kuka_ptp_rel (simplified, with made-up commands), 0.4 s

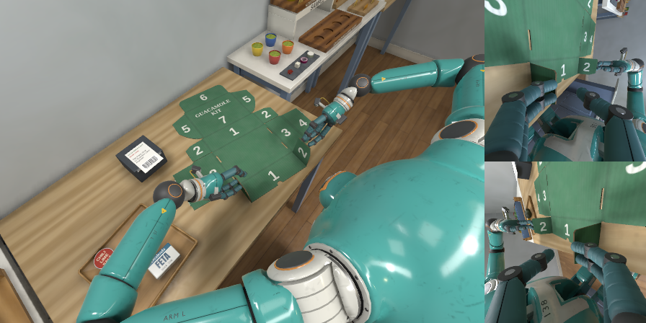R joints 58 87 -54 123 -45 40 -71, 376 -133 924, -2 83 -55, 1 -55 -83, 29, tips 0 -26 145, 12 16 145, -12 24 146. L joints 48 87 -44 122 -46 42 -71, 377 150 923, 1 -84 -55, 0 -55 84, 29, tips 0 26 145, 12 -20 146, -12 -21 146. Torso joints 443. Base. Camera 72 340 1564, 46 -31 -83, -57 -82 -1

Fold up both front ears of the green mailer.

R: PTP_REL {A1 3.09, A2 -0.45, A3 -2.24, A4 1.72, A5 -3.52, A6 -1.58, A7 4.47}
R: GRIP(37.1)
R: SET_index({index_x 0.0, index_y 7.0, index_z 0.0})
L: PTP_REL {A1 2.42, A2 -0.62, A3 -1.54, A4 1.84, A5 -3.89, A6 -1.57, A7 4.34}
L: GRIP(35.3)
L: SET_index({index_x 0.0, index_y -0.2, index_z -0.8})
L: SET_middle({middle_x 0.0, middle_y -0.5, middle_z -0.5})
SET_torso({t1 -1.5})
